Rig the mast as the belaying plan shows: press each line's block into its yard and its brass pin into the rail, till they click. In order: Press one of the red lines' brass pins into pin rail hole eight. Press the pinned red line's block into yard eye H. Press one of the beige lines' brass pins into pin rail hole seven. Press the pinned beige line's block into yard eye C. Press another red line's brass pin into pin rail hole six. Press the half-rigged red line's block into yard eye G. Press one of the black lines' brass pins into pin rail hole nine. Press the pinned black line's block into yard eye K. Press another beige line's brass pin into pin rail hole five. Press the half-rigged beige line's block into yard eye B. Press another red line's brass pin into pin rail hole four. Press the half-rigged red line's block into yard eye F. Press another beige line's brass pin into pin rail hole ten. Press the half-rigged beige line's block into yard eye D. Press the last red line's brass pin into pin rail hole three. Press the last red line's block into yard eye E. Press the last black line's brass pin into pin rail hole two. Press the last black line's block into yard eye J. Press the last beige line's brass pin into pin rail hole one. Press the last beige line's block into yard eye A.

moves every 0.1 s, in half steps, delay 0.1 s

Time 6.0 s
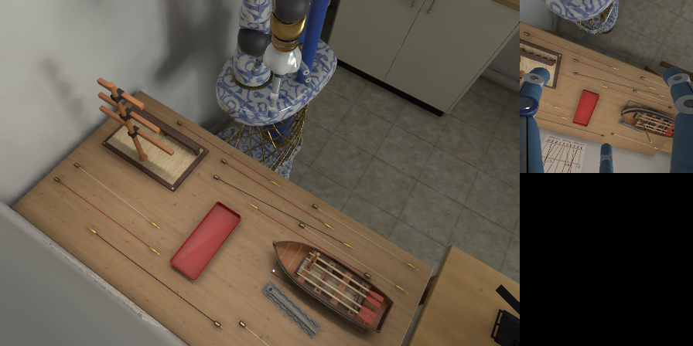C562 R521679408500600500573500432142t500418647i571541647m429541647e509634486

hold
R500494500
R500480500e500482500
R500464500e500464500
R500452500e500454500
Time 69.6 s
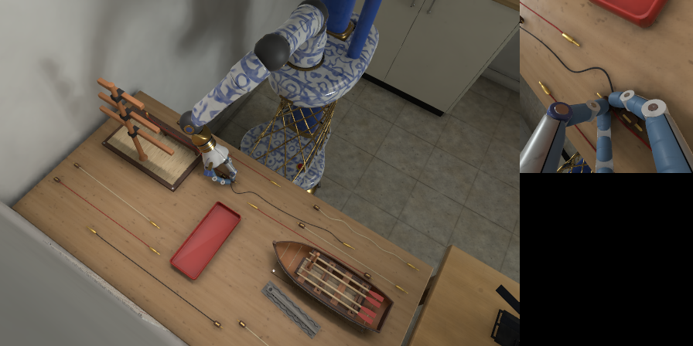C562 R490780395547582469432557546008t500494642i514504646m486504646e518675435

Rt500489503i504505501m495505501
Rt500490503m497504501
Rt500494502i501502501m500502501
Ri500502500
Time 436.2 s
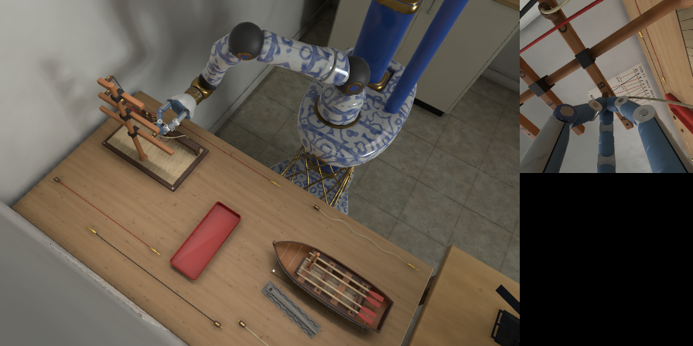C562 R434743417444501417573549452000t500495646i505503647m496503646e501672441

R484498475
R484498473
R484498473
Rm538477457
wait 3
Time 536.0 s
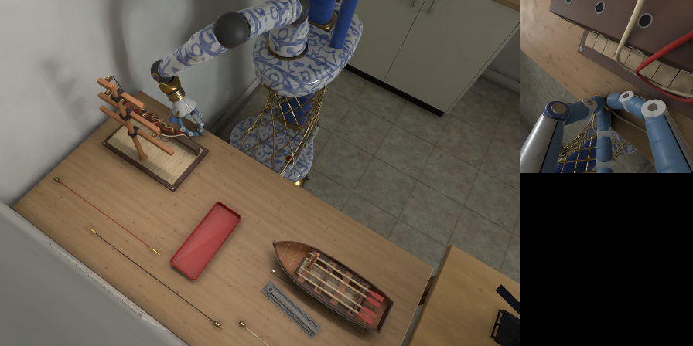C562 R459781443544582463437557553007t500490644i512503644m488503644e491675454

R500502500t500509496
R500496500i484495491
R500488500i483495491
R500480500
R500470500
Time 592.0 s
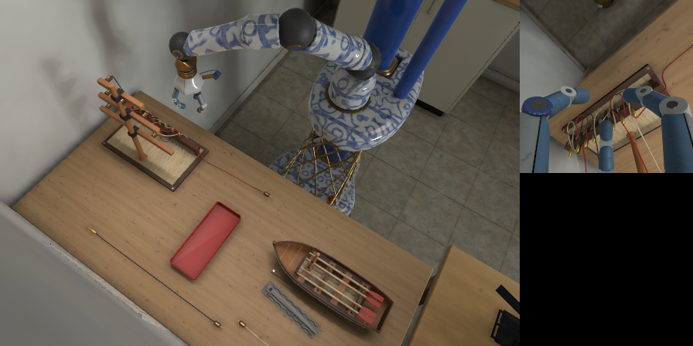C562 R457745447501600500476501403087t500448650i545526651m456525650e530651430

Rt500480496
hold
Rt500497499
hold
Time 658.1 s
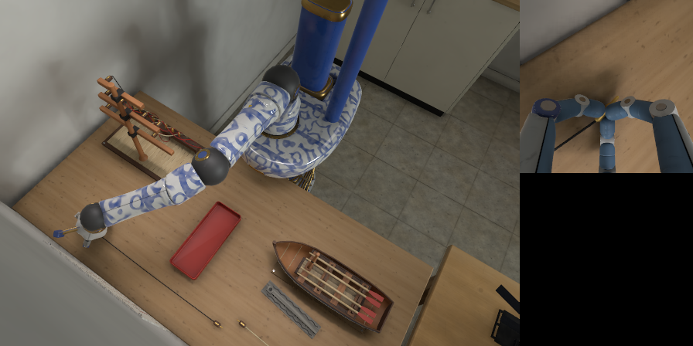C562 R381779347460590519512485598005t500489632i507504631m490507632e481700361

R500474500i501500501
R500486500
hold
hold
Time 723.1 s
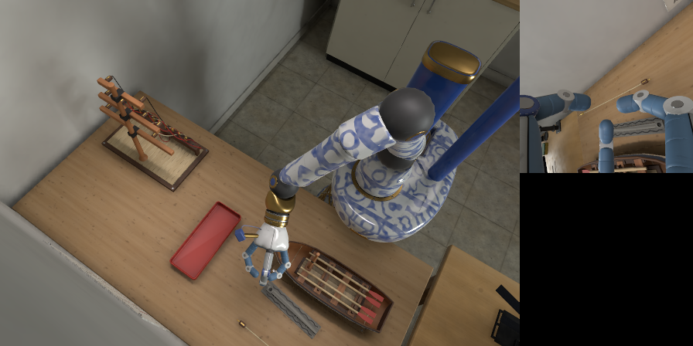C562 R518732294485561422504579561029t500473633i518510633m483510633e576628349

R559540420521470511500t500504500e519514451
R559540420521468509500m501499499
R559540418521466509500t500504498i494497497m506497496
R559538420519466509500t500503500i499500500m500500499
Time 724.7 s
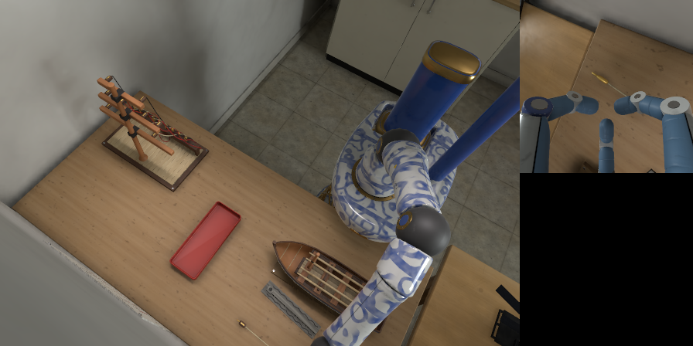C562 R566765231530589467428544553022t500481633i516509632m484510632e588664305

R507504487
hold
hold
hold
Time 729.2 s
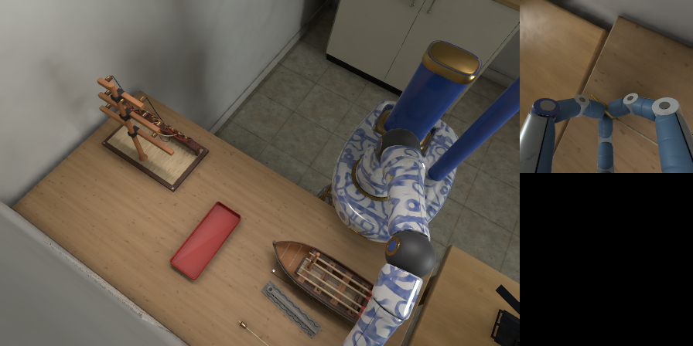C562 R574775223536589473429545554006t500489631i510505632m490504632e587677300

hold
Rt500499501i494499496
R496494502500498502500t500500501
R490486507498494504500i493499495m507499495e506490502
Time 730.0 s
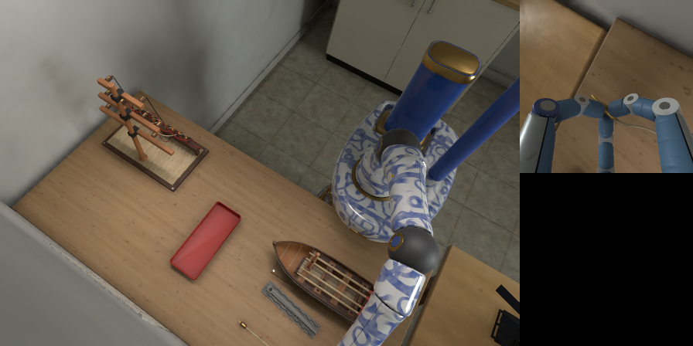C562 R568768227534590473422543546006t500489632i510505632m490505632e587669303

R443422544489470519500t500500501i493499496
R441420544491468519500i493498495m508498494
R439418544491468519500t500501500i492498495
R439418544491468519500
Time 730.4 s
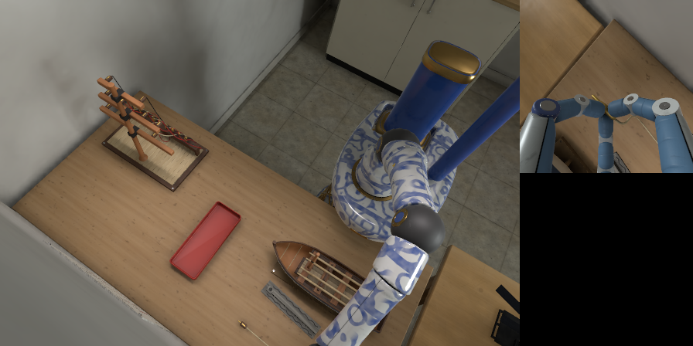C562 R556752236528592472409535524006t500489632i510505632m490505632e585656311

R441418546493466518500
R441422544493468516500
R443422542493468516500e492466533
R441420544493468518500
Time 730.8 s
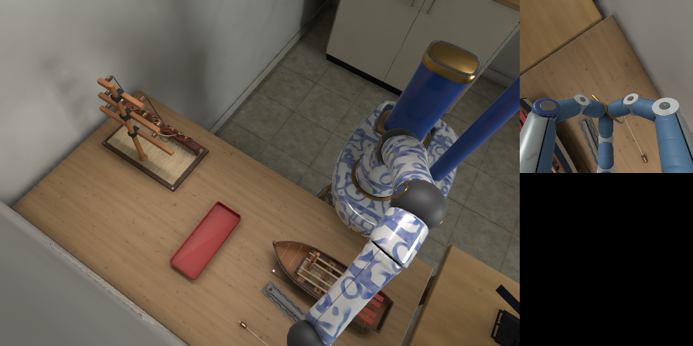C562 R543735245522593472403523500006t500489632i510505632m490505632e582647319

R441418544495466518500
R439418544495466518500
R441422542495468518500
R443420544495468518500
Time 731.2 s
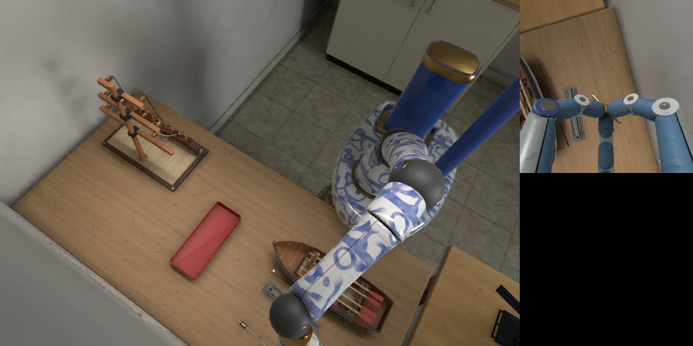C562 R531718254516595473404509475006t500489632i510505632m490505632e579641326

R443420544495468518500
R441420544497466518500
R441420544497466518500
R441422544497468516500
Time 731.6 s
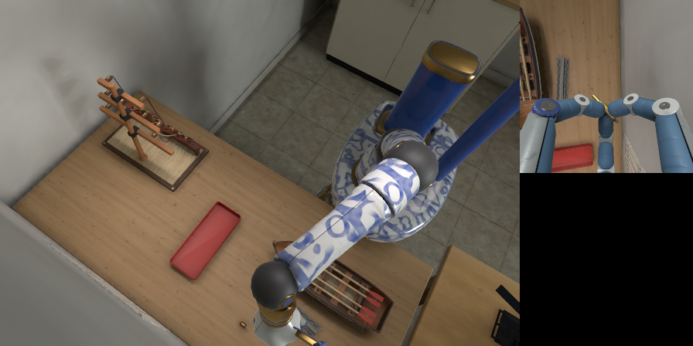C562 R518702264510596473412496452006t500489632i510505632m490505632e575638332

R445426550497466516500
R452438555499466518500
R460452567499468518500
R471468580499468518500
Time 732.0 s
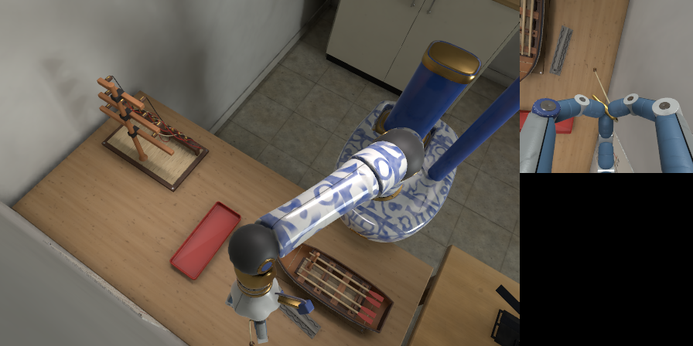C562 R507687275505596473428485433006t500489632i510505632m490505632e571636338

R482482591499468518500
R489494601501466518500
R493500603503468518500
R493502605503468518500
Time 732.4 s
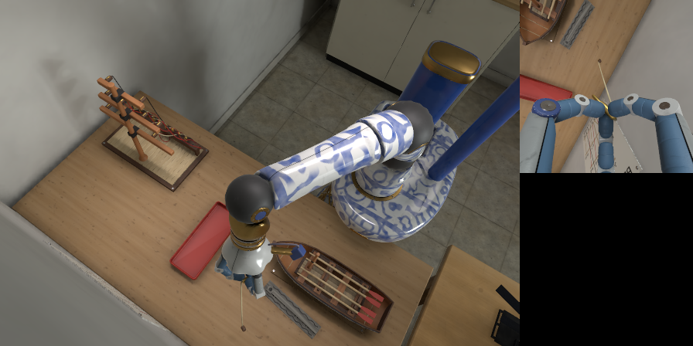C562 R503684294499596473448476418006t500489632i510505632m490505632e577627351

R493502607503468518500
R493502607505468516500
R493504605505468516500
R493504605505466518500
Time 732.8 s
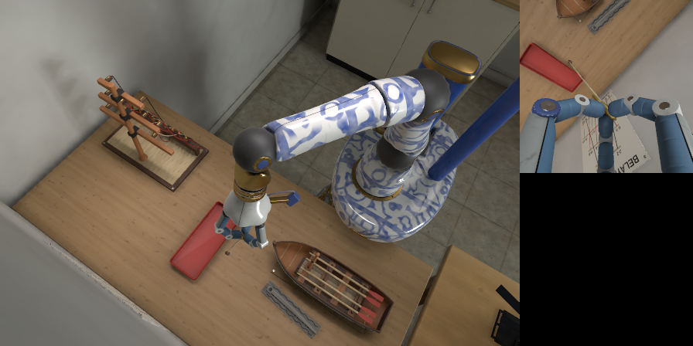C562 R501685317493596474472473408006t500489632i510505632m490505632e583622363

R495502605505466518500
R495502607507468516500
R493502599507470516500
R494502587505474514500
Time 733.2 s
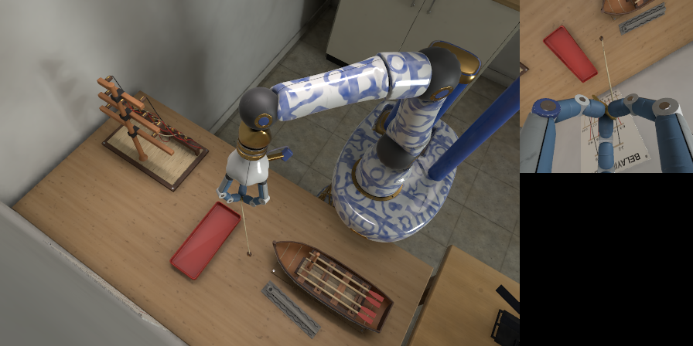C562 R500685339487596475498474403006t500489632i510505632m490505632e588619371

R497502568505478510500i492499494
R497500546505486508500
R498500524502492504500t500500501
R499500510
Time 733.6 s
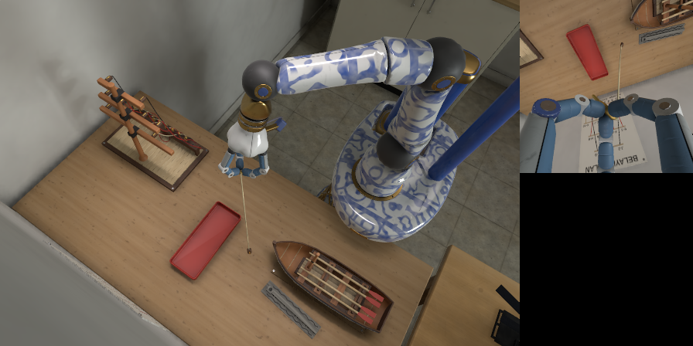C562 R499686352484595475514477404006t500489632i510505632m490505632e590619374

hold
Rt500499500i493499495m507499495
Ri494499496m506499496
hold
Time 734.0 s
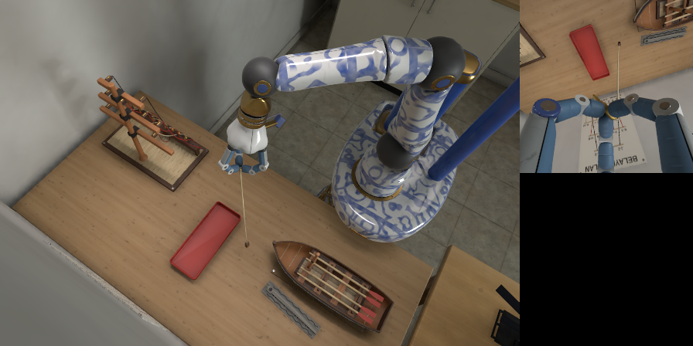C562 R499686353484596475514477404007t500489632i510505632m490505632e589619374

hold
hold
B498499500
B492495500
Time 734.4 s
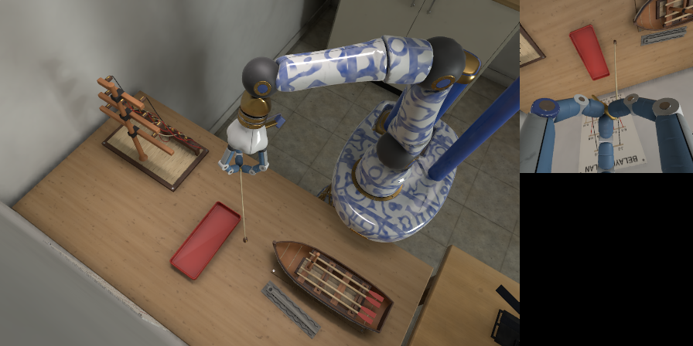C562 R499686353484596475514477404007t500488632i510505632m490505632e589619374

B485491500
R500498504 B478487500
B472483500
B467480500
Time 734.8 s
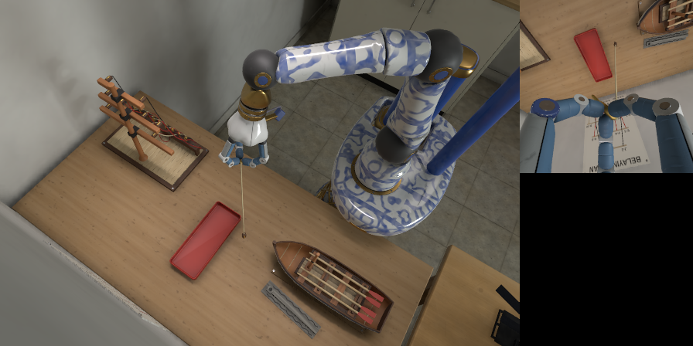C562 R499686361484596475514477404007t500488632i510505632m490505632e590619384

B463477500
B459475500
B456473500
B454472500
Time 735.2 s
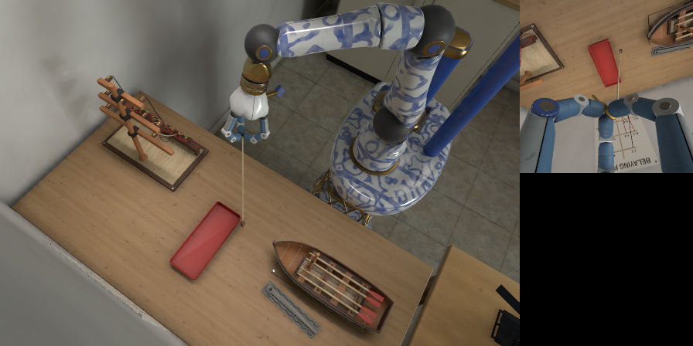C562 R499686379484596475514477404007t500488632i510505632m490505632e590619404

B454472501
B455472501
B457473500
B460476500
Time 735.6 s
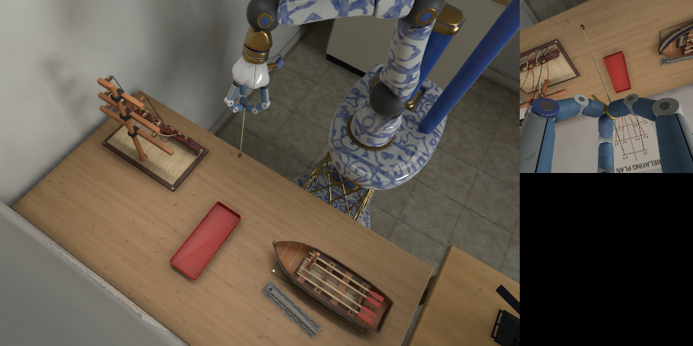C562 R500686402484596475514477404007t500488632i510505632m490505632e591619426

B464479500
B470482500
B476485500
B483489500
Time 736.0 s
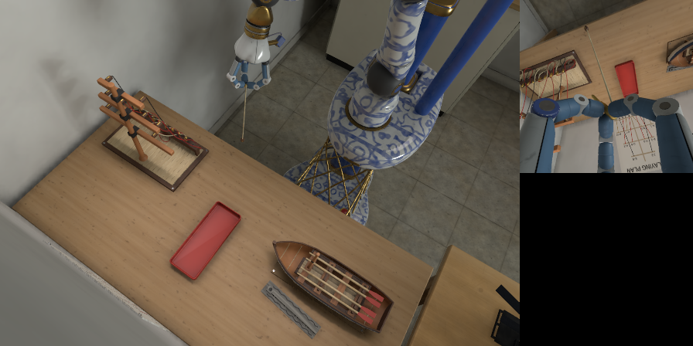C562 R500686419484596475514477404007t500488632i510505632m490505632e591619442

B490494500
hold
hold
hold
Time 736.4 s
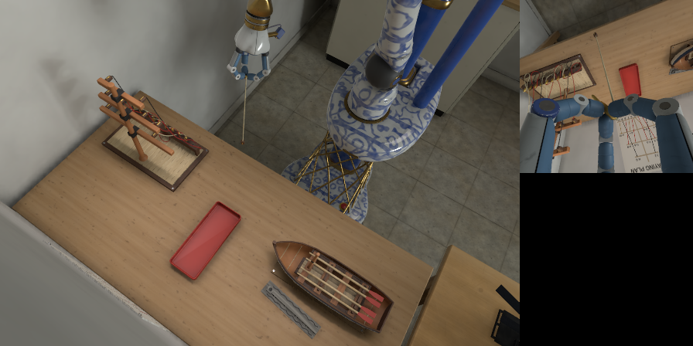C562 R501686423484596475514477404007t500488632i510505632m490505632e591619445

hold
hold
hold
hold
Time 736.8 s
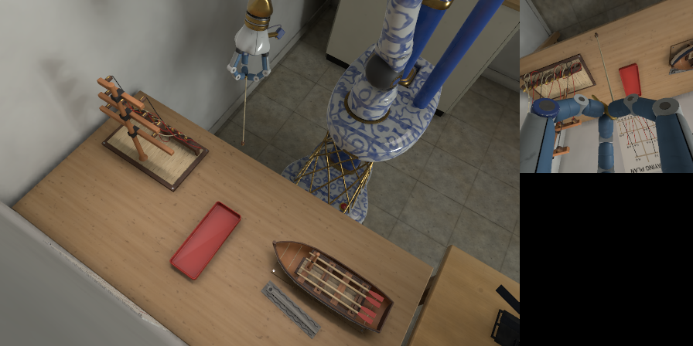C562 R501686423484596475514477404007t500488632i510505632m490505632e591619445

hold
hold
R509500491
R519500481
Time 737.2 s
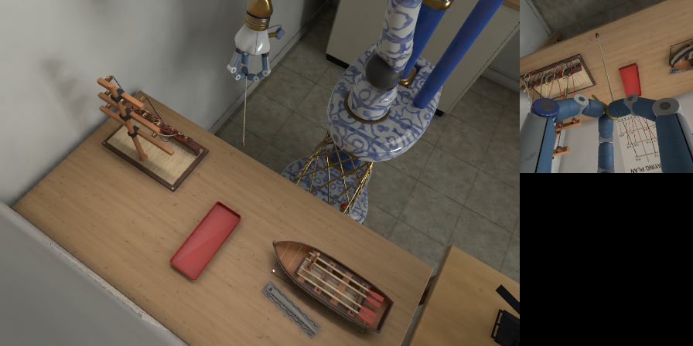C562 R501686423484596475514477404007t500488632i510505632m490505632e592618445

R536500466
R549500453
R564498440
R574498431
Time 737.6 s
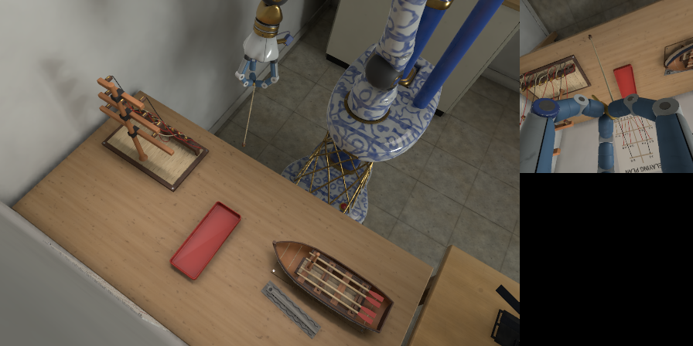C562 R509686415484595475514477404007t500488632i510505632m490505632e599617449

R577500425
R577500425i493499496m507498495
R577500425t500501500
R579500425500500498500i492498495m508498494
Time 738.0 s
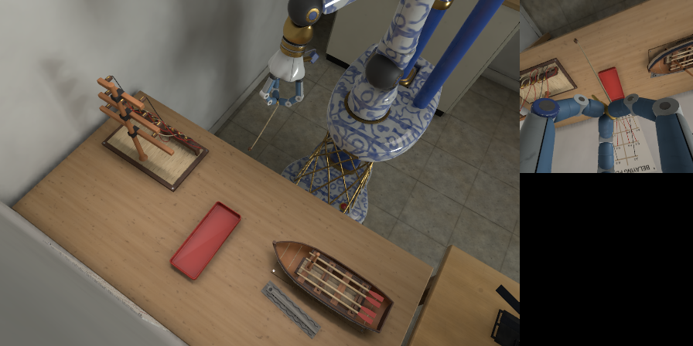C562 R525686399484595475514477404007t500488632i510505632m490505632e607617454

R579500423
R577500423t500502499
R577500425
R577500425
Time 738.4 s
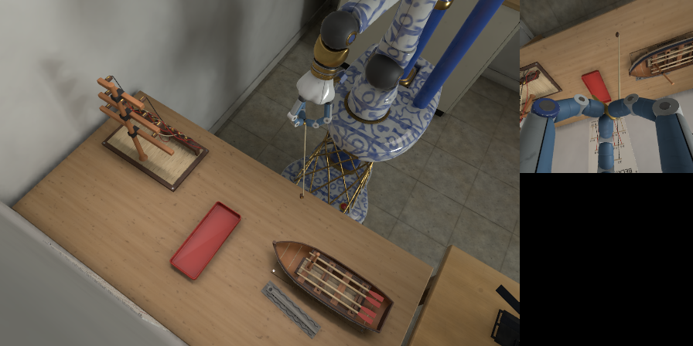C562 R541686383484596475514478404007t500488632i510505632m490505632e610617455

R577500425
R577500425
R577500425
R577500425
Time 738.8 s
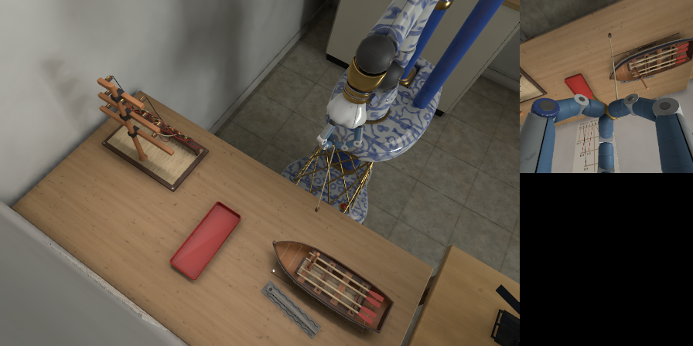C562 R558686367484596475514478404007t500489632i510505632m490505632e609617451

R575500425500500500500t500501500
R575500425
R577500425
R577502425498500498500
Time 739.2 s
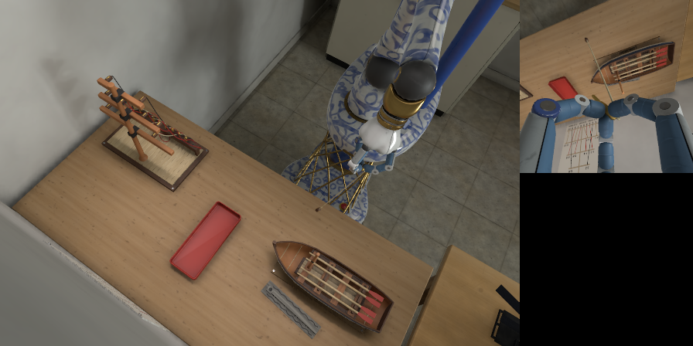C562 R574686351483596476514478403006t500489631i510505632m490505632e606617443

R568510433
R556520444t500500501
R541536459
R526550474
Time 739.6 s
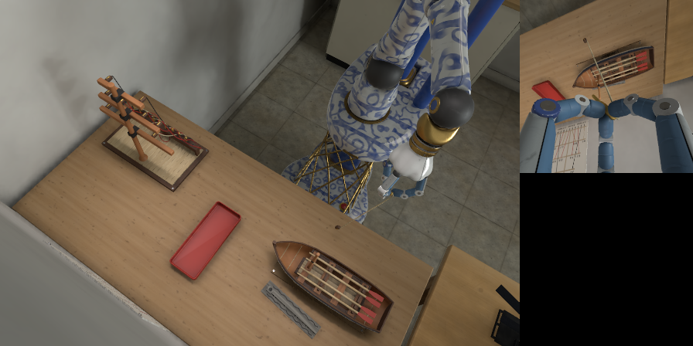C562 R588689338484596476513478403006t500489632i510505632m490505632e603619433

R513564487
R502572498
R492568507500500500500
R483556511
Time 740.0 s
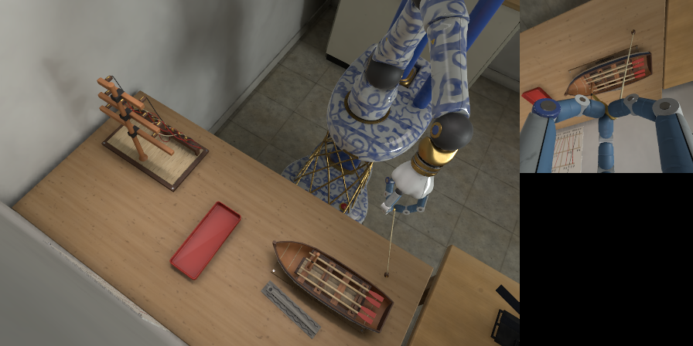C562 R590703335484596475514477404006t500489632i510505632m490505632e602620429

R471538520
R458522529
R445504540
R439492544
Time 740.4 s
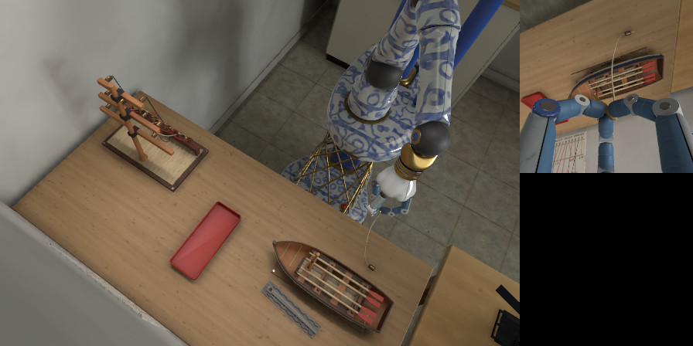C562 R583710340484596475514477404006t500489632i510505632m490505632e601619431

R441488542
R448488536
R464492524
R477494516
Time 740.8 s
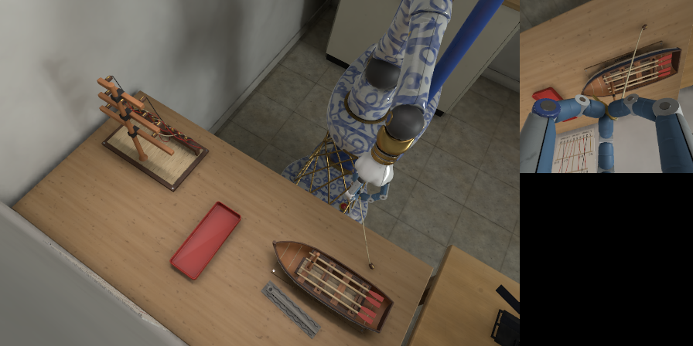C562 R572708348484596475514477404006t500489632i510505632m490505632e602618437

R489498509
hold
hold
hold
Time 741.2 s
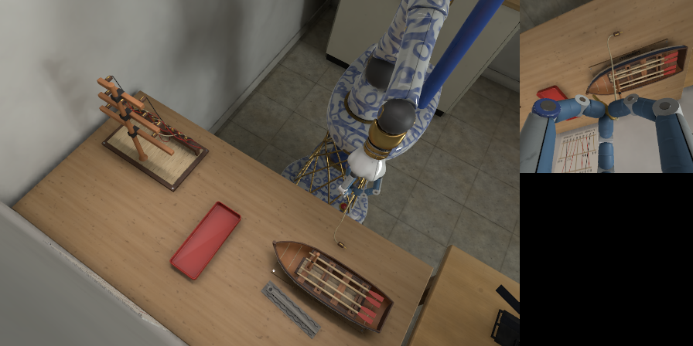C562 R569708350484596475514477404006t500489632i510505632m490505632e602618438

R500498500
hold
R498500500
R492500505
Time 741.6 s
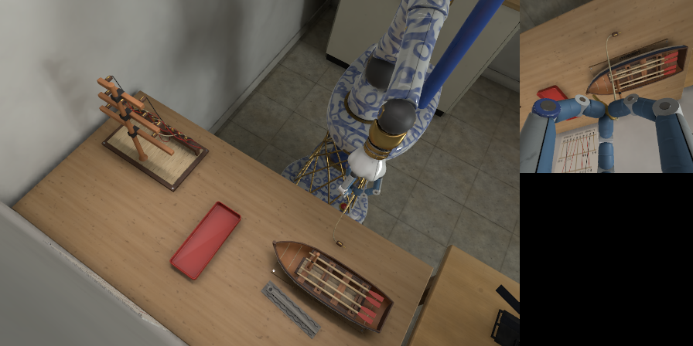C562 R569708350484596475514477404006t500489632i510505632m490505632e602618437

R483498511
R467496522
R454496533
R439496542
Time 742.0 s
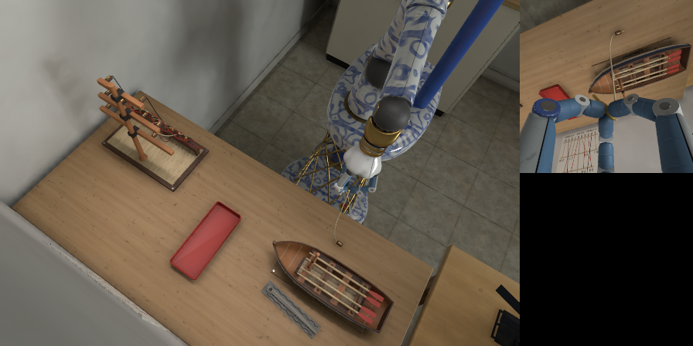C562 R565707353484596475514477404006t500489632i510505632m490505632e602618439

R425496551
R419498555
R419500555
R419500553
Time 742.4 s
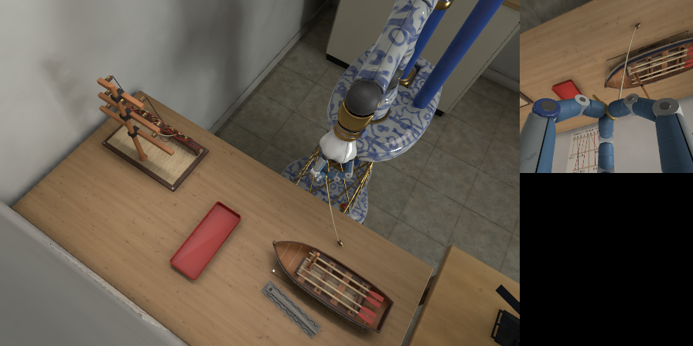C562 R549707363484596475514477404006t500489632i510505632m490505632e601618442

R418500556
R419500555
R418500558
R418500556
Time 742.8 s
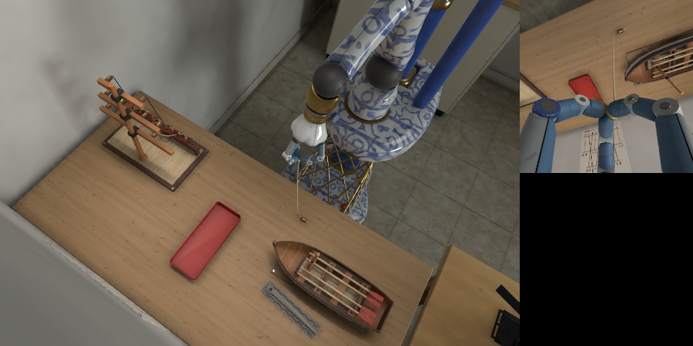C562 R532707375484596475514477404006t500489632i510505632m490505632e598618442

R418500556
R421500555500502502500
R421500555498502502500
R421504555496504502500
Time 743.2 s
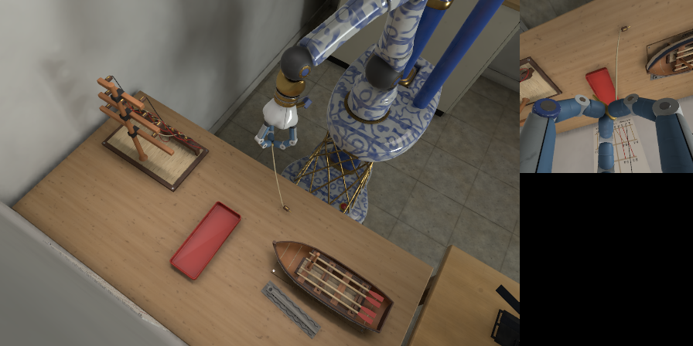C562 R515707387484596475513477404006t500489632i510505632m490505632e591619440

R421510553494508502500
R423516551490512503500
R425520553486514503500
R427526551484516503500
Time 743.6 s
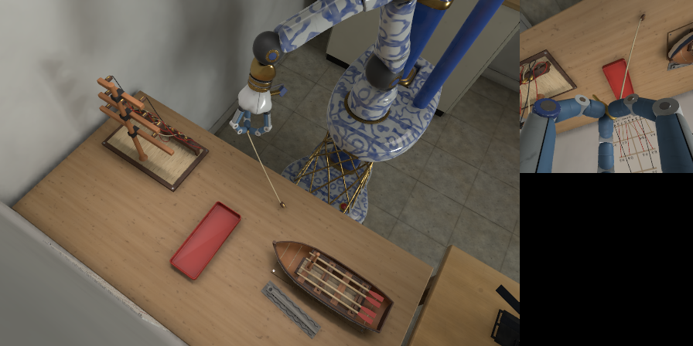C562 R499710398482594471507472404006t500489632i510505632m490505632e581622439

R431530549482518503500
R429534551480520503500
R429538551478520503500
R431544549478520503500
